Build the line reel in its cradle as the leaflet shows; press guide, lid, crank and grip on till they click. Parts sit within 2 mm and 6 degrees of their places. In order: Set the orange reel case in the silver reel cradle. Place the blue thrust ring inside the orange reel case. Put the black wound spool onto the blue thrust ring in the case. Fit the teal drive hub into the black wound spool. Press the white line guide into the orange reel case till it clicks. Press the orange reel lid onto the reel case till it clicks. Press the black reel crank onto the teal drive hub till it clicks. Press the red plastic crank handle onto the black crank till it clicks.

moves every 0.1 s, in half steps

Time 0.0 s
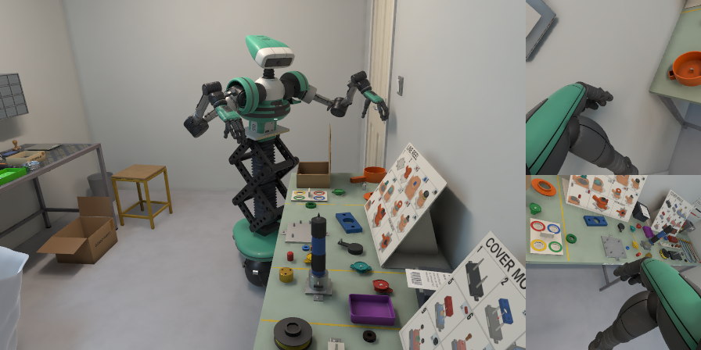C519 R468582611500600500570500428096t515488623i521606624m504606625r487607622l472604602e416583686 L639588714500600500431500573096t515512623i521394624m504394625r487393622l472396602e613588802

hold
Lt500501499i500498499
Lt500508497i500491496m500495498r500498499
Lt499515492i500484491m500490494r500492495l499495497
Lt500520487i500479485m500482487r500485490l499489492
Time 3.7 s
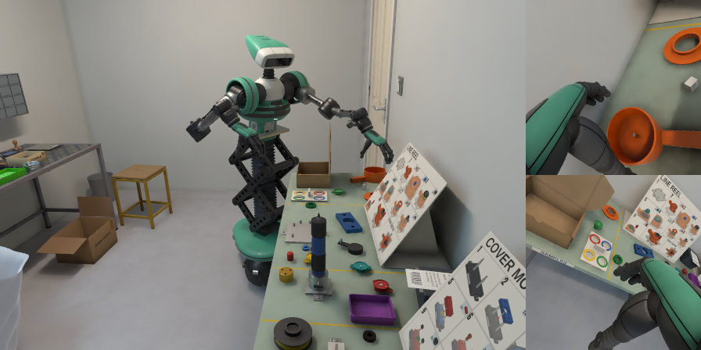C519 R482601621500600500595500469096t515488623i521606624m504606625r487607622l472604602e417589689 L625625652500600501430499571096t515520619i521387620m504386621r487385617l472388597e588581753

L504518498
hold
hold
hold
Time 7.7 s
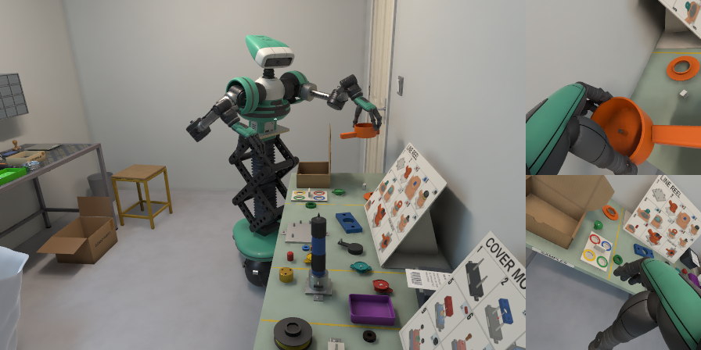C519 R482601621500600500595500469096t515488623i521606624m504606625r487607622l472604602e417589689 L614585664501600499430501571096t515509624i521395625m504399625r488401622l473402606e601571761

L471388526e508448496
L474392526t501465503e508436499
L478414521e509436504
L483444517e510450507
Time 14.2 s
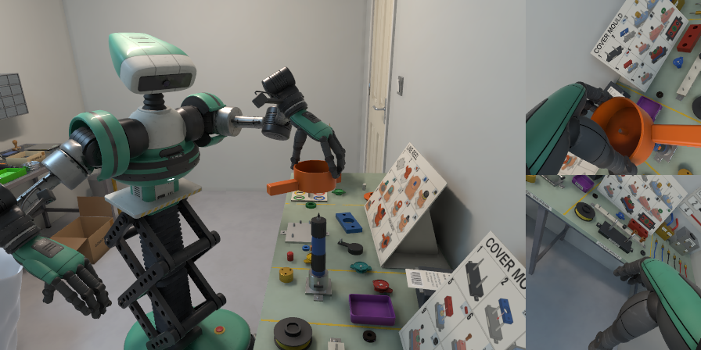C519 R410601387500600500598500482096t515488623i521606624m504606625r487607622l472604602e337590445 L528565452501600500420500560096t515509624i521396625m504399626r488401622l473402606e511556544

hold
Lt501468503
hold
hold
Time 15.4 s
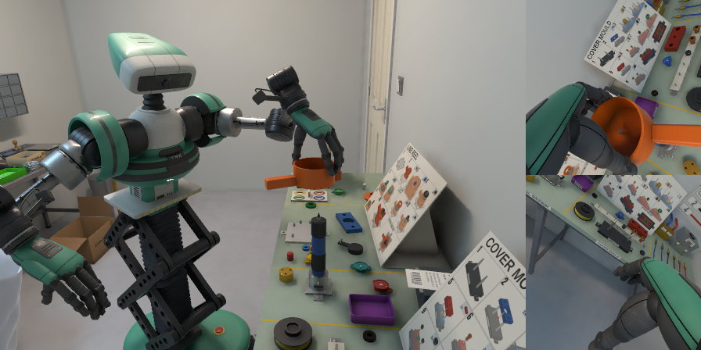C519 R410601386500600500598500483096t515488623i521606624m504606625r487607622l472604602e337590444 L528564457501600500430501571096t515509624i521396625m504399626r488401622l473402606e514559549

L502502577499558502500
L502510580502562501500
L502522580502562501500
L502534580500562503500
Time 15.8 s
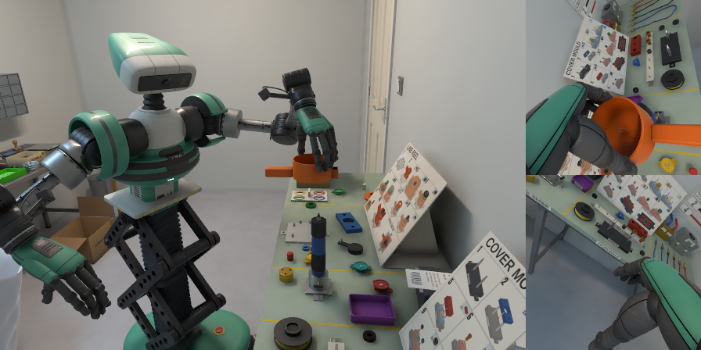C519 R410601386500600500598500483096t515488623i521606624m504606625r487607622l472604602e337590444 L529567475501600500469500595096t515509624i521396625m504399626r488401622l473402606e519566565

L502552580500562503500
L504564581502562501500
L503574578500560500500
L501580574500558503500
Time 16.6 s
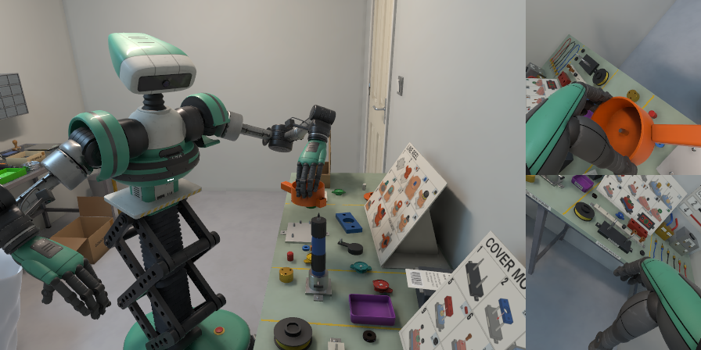C519 R410601386500600500598500483096t515488623i521606624m504606625r487607622l472604602e337590444 L530598505500600500548500588096t515509624i521396625m504399626r488401622l473402606e516581594

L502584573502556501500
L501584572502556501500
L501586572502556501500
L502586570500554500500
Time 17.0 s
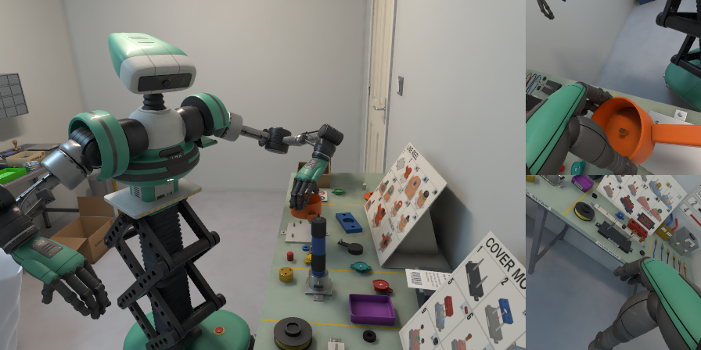C519 R411601386500600500598500483096t515488623i521606624m504606625r487607622l472604602e337590444 L530615519500600500578500563096t515509624i521396625m504399626r488401622l473402606e512585601

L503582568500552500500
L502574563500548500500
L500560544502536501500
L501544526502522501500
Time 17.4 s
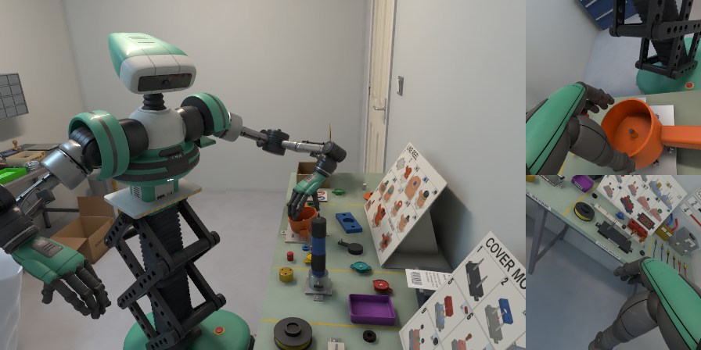C519 R411601386500600500598500483096t515488623i521606624m504606625r487607622l472604602e337590444 L531629530500600500592500538069t514492627i520408628m505408627r488401622l473402606e510588604

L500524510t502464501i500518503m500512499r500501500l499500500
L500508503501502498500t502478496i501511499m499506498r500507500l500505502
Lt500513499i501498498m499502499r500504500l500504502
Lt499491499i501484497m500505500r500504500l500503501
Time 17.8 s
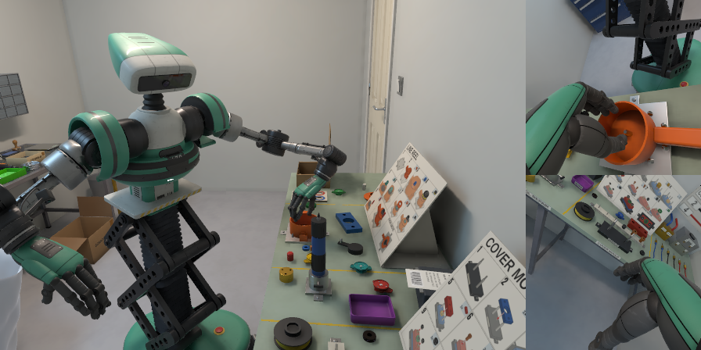C519 R410601386500600500598500483096t515488623i521606624m504606625r487607622l472604602e337590444 L531632531500600500593500536045t515476626i521417627m504416625r488406622l473408608e510588604

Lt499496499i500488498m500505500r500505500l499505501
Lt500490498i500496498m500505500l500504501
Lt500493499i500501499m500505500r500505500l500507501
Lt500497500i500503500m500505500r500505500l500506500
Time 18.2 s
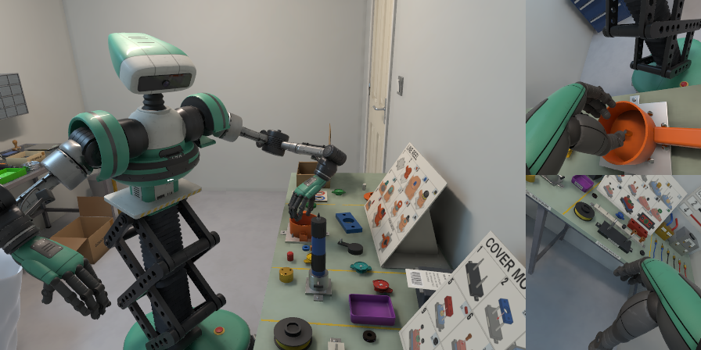C519 R410601386500600500598500483096t515488623i521606624m504606625r487607622l472604602e337590444 L531632531500600500593500536035t515465625i521409625m504422625r488411622l473413609e510588604

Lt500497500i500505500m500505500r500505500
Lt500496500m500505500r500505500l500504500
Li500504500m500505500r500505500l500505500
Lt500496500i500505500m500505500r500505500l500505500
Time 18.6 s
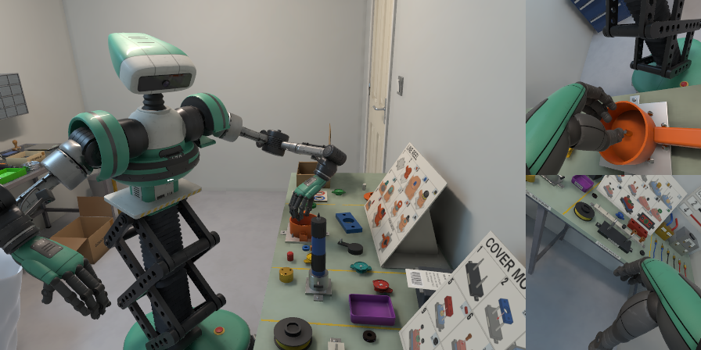C519 R410601386500600500598500483096t515488623i521606624m504606625r487607622l472604602e337590444 L531632531500600500593500536023t515460625i521414625m504429625r488419622l473422609e510588604

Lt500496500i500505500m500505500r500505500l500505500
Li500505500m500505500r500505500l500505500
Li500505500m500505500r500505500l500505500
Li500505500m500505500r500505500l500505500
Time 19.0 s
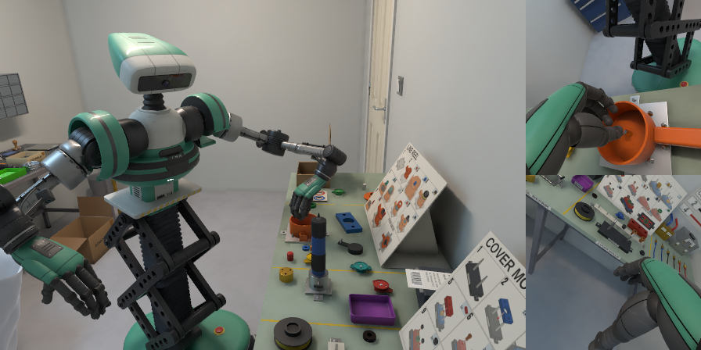C519 R410601386500600500598500483096t515488623i521606624m504606625r487607622l472604602e337590444 L531632531500600500593500536014t515457625i521421625m504436625r488425622l473428609e510588604

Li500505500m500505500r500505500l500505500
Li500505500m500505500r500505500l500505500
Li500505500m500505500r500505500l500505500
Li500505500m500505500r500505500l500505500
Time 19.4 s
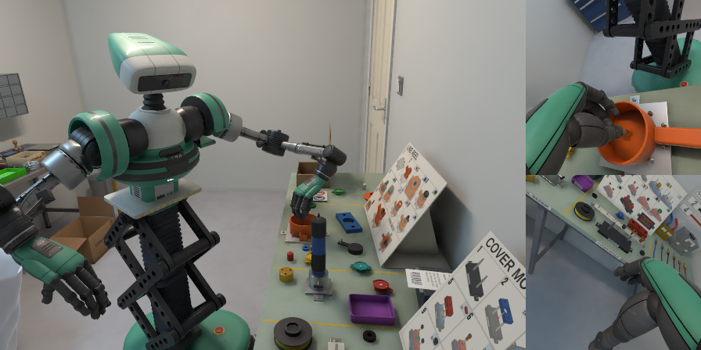C519 R410601386500600500598500483096t515488623i521606624m504606625r487607622l472604602e337590444 L531632531500600500593500536007t515456625i521428625m504442626r488432622l472434609e510588604

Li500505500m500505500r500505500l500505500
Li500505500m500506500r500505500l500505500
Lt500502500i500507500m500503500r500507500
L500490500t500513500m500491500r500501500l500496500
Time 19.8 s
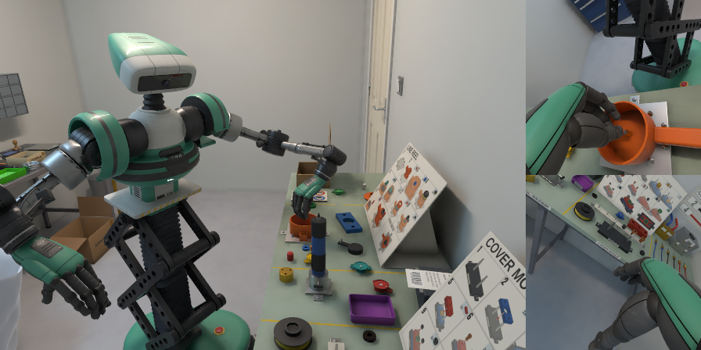C519 R410601386500600500598500483096t515488623i521606624m504606625r487607622l472604602e337590444 L531631531500600500593500536002t515458625i521435626m504447626r488439622l472440609e510588604

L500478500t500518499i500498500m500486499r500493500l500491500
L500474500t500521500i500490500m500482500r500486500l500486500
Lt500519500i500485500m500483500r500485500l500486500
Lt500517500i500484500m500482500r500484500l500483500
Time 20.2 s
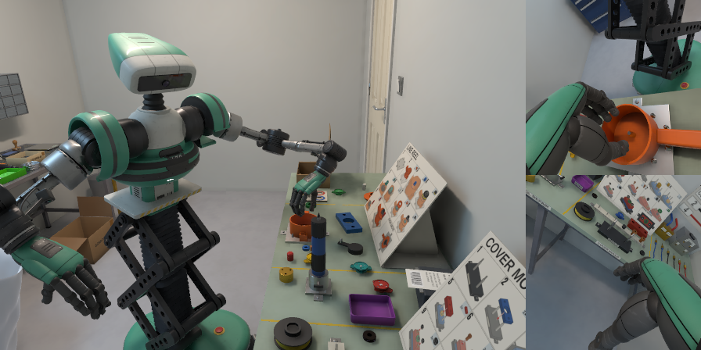C519 R410601386500600500598500483096t515488623i521606624m504606625r487607622l472604602e337590444 L531628531500600500593500536043t515482625i521423626m504425625r488423622l472423610e510587604

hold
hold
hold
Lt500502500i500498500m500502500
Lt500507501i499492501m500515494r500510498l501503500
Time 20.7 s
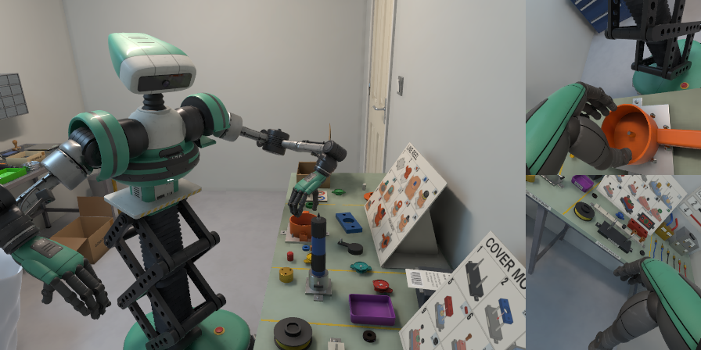C519 R410601386500600500598500483096t515488623i521606624m504606625r487607622l472604602e337590444 L531628531500600500593500536060t515490625i521415626m504416625r488415622l472413609e510587604

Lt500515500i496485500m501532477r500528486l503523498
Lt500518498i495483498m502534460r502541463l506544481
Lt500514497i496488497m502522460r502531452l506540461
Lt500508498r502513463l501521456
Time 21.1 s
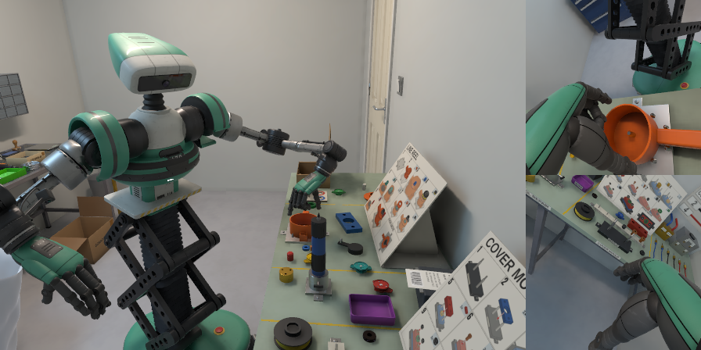C519 R410601386500600500598500483096t515488623i521606624m504606625r487607622l472604602e337590444 L531628531500600500593500536069t515509624i516396624m506454585r489458585l477459588e510588604

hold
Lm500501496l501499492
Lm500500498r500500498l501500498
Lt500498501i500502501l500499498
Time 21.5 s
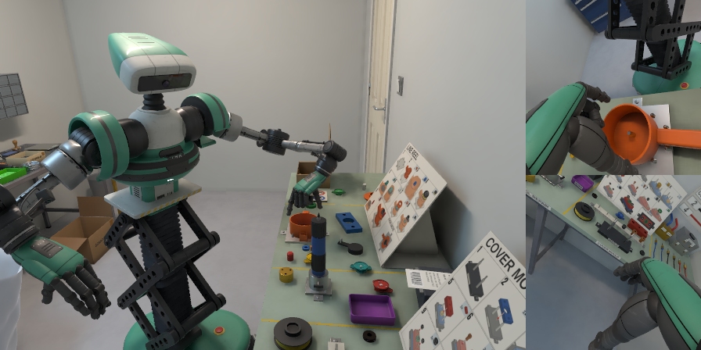C519 R410601386500600500598500483096t515488623i521606624m504606625r487607622l472604602e337590444 L531628531500600500593500536072t515512623i515394623m506457575r490460567l479462562e510588604

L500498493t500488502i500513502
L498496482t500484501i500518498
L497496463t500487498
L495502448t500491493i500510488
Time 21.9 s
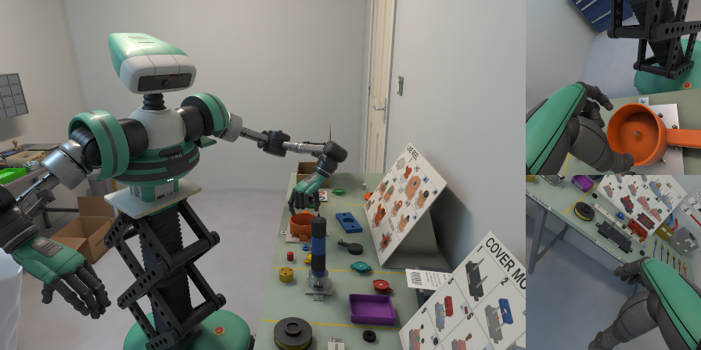C519 R410601386500600500598500483096t515488623i521606624m504606625r487607622l472604602e337590444 L530627526500600500593500536046t515496623i515413622m506456574r490460566l478461560e511588601

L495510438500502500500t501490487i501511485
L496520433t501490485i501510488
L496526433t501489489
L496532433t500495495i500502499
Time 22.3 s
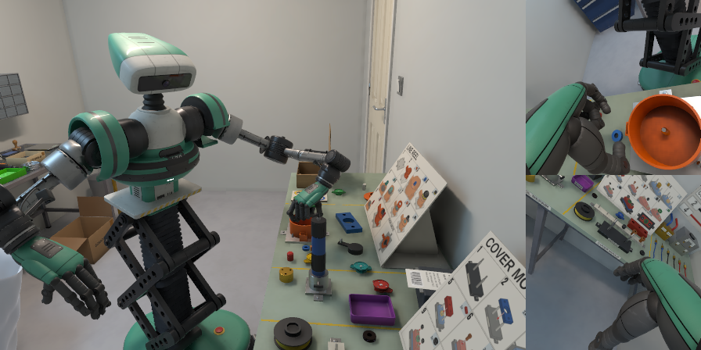C519 R410601386500600500598500483096t515488623i521606624m504606625r487607622l472604602e337590444 L530631514500600501594500535029t516484608i516425608m506456574r490460566l478461560e512591589

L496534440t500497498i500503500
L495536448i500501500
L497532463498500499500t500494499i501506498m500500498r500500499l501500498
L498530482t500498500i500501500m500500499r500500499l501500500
